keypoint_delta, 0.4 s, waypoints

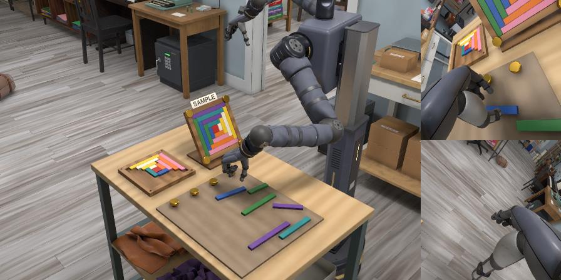R 108 651 1992, 0 100 0, -76 0 65, 96, tips 15 -12 123, 21 106 124, 4 106 125, -13 107 122, -28 104 102. L 73 921 1317, 2 100 -3, 82 -3 -57, 18, tips 15 -24 124, 15 -71 126, 6 -43 74, -10 -40 66, -21 -39 60. Base. Camera 992, -1 51 86, 100 2 0

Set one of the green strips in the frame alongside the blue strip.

R500500500 L579526497482501501506499511t500500500i500501500m500500499r500500499l500500499 B500500500
